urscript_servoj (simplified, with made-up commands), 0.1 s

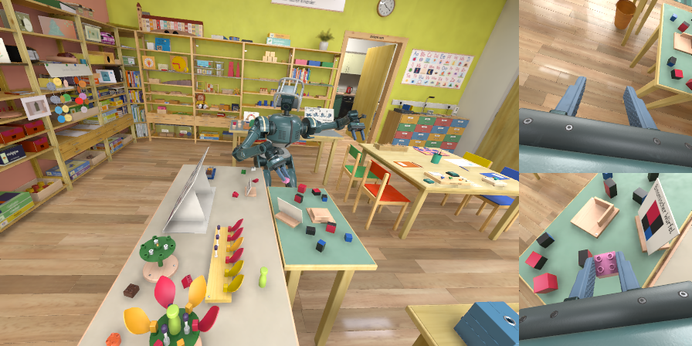R joints 54 41 -29 87 -115 71 -8, 640 -256 155, 64 40 -65, 53 -85 -1, 30. L joints 76 99 -43 121 -84 70 17, 415 409 303, 74 -11 -67, -16 -99 -1, 56. Torso joints 244. Base. Camera 1601 -783 695, -84 32 -44, 32 94 9
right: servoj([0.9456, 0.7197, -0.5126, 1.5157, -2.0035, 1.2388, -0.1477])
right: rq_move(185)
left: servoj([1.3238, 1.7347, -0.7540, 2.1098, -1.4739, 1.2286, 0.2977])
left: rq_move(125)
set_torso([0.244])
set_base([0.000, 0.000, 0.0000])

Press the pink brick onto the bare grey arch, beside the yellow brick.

right: servoj([0.9449, 0.7203, -0.5117, 1.5151, -2.0017, 1.2383, -0.1492])
right: rq_move(255)
left: servoj([1.3241, 1.7333, -0.7524, 2.1111, -1.4753, 1.2307, 0.2999])
set_base([-0.004, 0.000, -0.0842])
